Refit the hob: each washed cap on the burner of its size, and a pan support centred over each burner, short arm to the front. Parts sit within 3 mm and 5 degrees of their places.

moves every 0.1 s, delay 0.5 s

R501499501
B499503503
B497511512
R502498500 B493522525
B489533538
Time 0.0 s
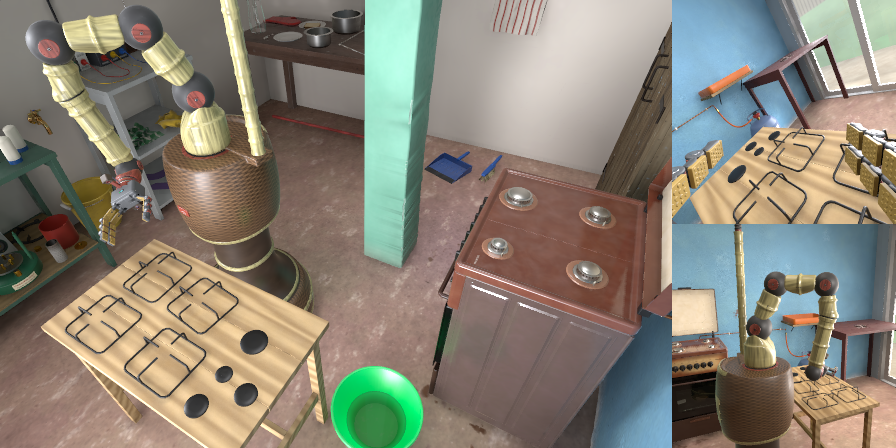C541 R338696475526517405411541483132e310580537

B486541548
B484548555
B482553560
B480555563
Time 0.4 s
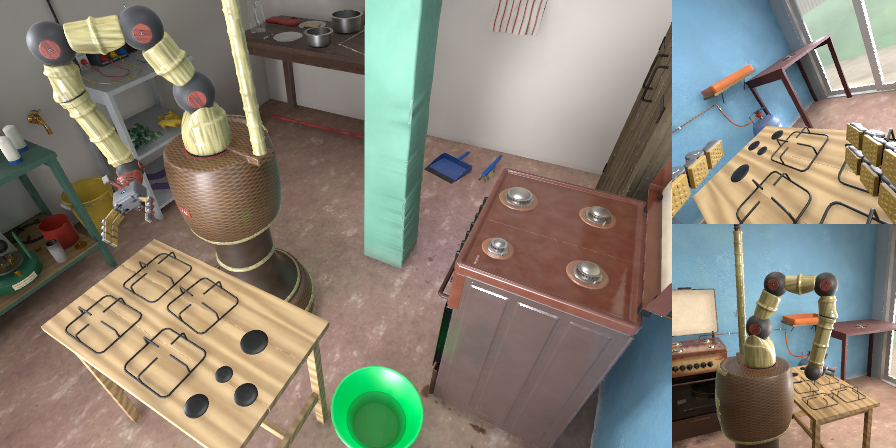C541 R342696473528517406411542481132e312580536

B480554563
B482551560
B484546553
B487539545
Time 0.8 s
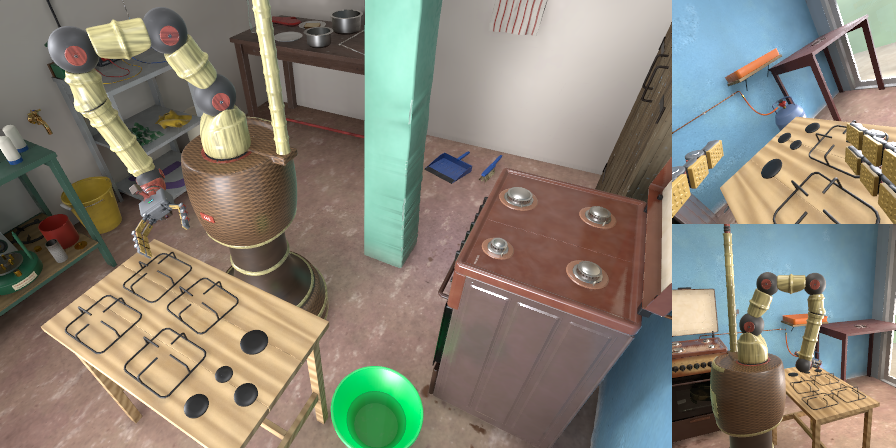C541 R376696461542517411415542468132e334579520

B490530534
B494520522
B497509509
hold
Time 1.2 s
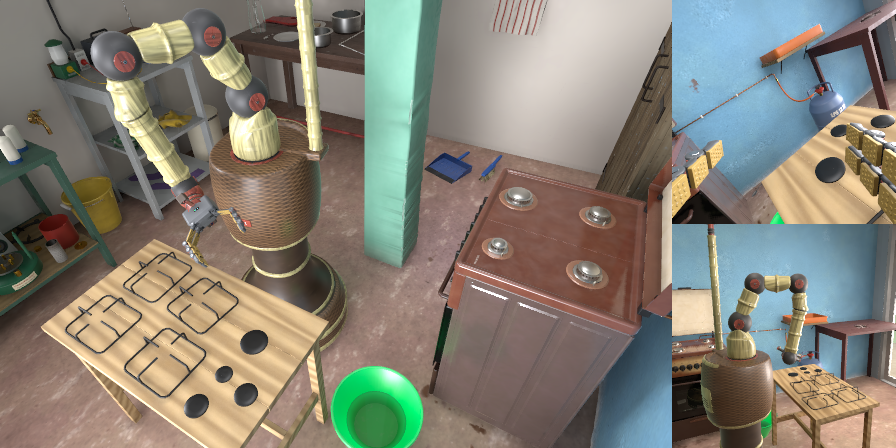C541 R419695454557517419422541454132e367579504

hold
hold
hold
R500503497502500504460
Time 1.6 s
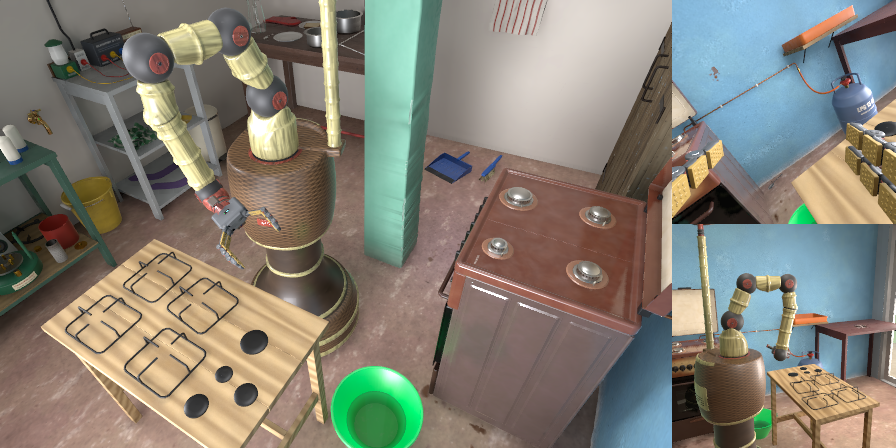C541 R440695453563517425426541447132e387580498

R498508492505500507500
R498512487508499511500
R498515485510499513500
R497517483511499515500
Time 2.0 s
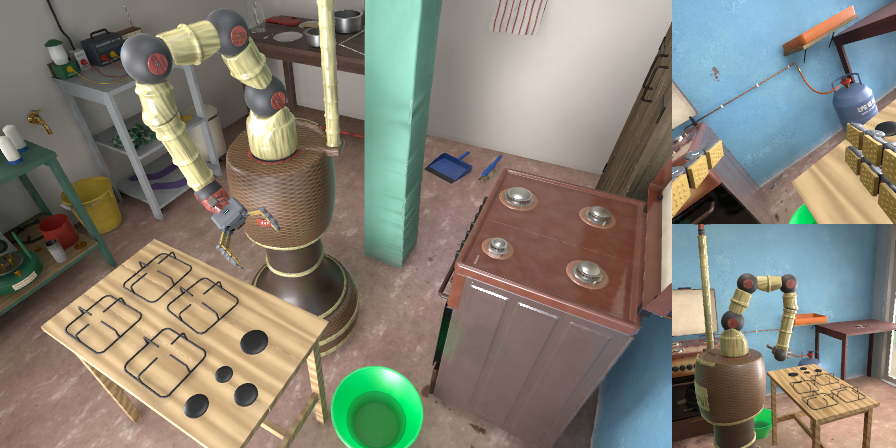C541 R439696453563517425426542447132e388580497

R497518483511498516500
R496517483511498516500
R496517483512498516500
R496517483512497516500
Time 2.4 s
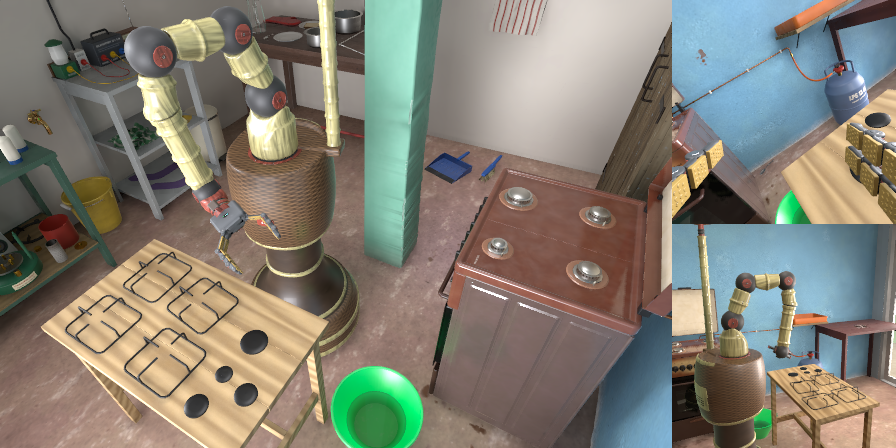C541 R439700449561530427422537450132e392576496

R496517483511496516500
R495517483511496515500
R495516483512496515500
R495516483512496515500
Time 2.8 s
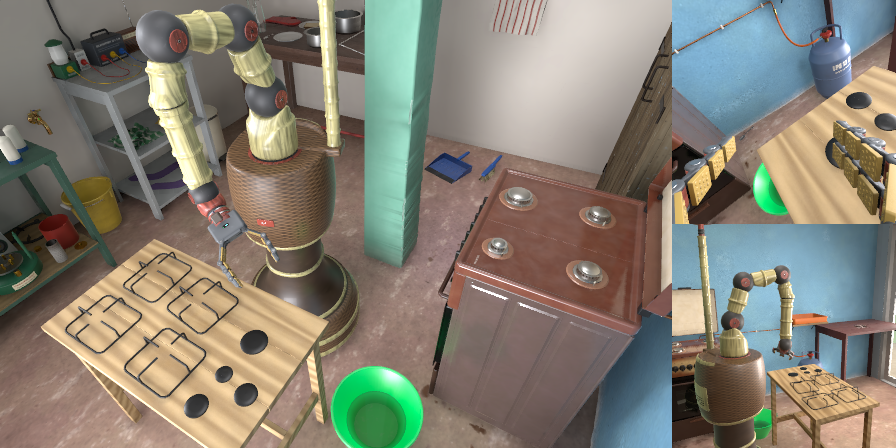C541 R437708441554554435416528453106e402567493

R496516483511496515500
R496516484511496515500
R495516484512495514500
R495515485512495513500
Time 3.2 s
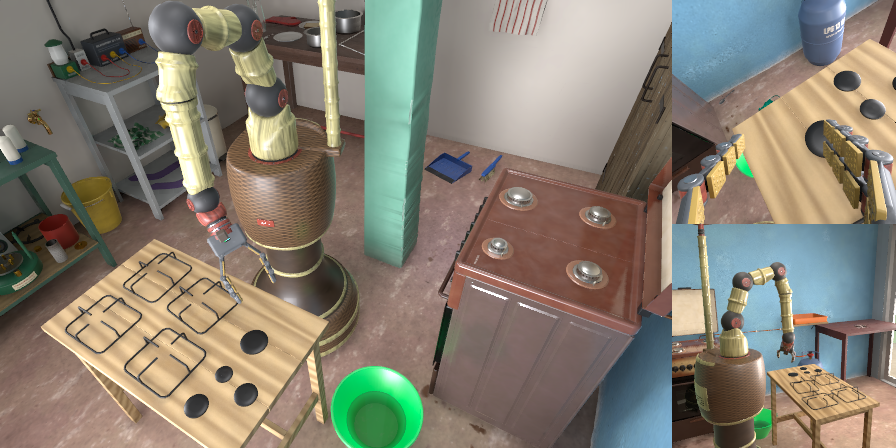C541 R435716433544574449414518452092e412562489

R495515485511495512500
R497512488509496510500
R497510492507497509500
R498508494505497507500
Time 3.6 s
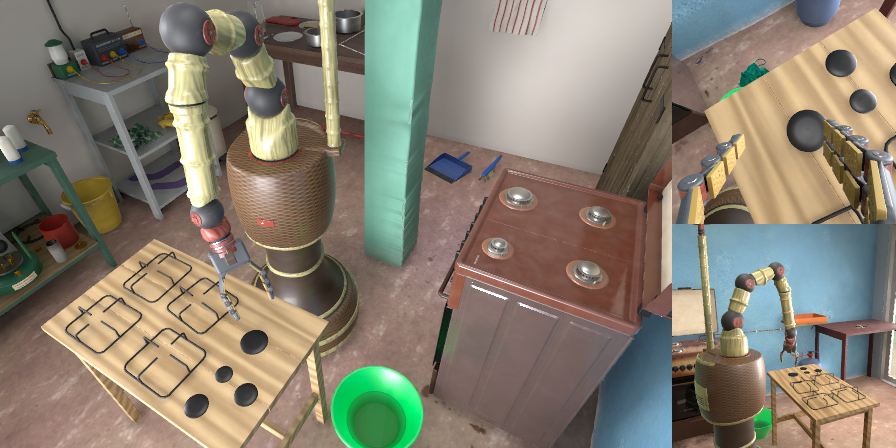C541 R434723426529589466414509449092e421561482

R498508495505497506500
R498510497506497507500
R497512497507496508500
R498512497507496507500
